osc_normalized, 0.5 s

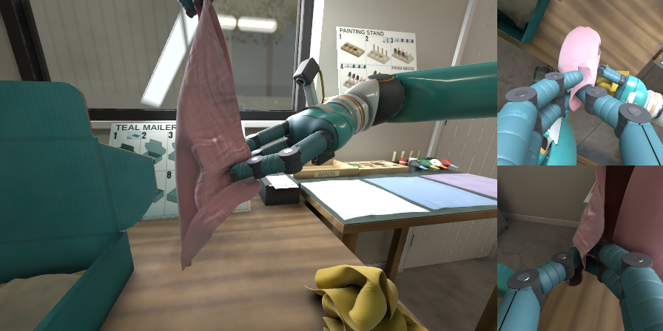R 358 -110 225, -3 94 -34, 100 3 -1, 0, tips 0 -4 146, 12 4 147, -12 7 147. L 419 -87 406, 0 1 -100, 24 -97 -1, 0, tips 0 2 146, 12 -5 147, -12 -5 148. Base. Head -25 15. Camera 190 -39 277, 88 -41 -26, -42 -91 0

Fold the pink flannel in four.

[0.004, -0.003, 0.023, 0.000, 0.000, 0.000, 1.00, 0.000, 0.000, 0.000, 0.000, 0.000, 0.000, 0.000, 0.000, 0.000, 0.000, 0.000, 0.000, 0.000, 0.000, 0.000, 1.00, 0.000, 0.000, 0.000, 0.000, 0.000, 0.000, 0.000, 0.000, 0.000, 0.000, 0.000, 0.000, 0.000, 0.000]
